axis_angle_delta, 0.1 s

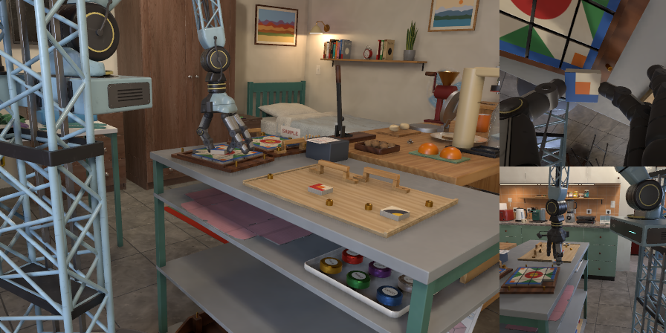R 459 -144 82, 1 -7 -100, 13 -99 8, 45, tips 0 -36 176, 30 97 176, 0 33 177, -30 102 174. Camera -655 -899 373, 84 48 -26, 50 -86 3

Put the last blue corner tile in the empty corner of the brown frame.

position: 1.7 4.8 -0.2; rotation: -0.06 -0.09 -0.99 5.0; gripper: 3.1; thumb: 0.0 0.7 -0.2; index: 0.0 0.0 0.0; middle: 0.0 -1.2 -0.3; ring: 0.0 0.6 -0.4
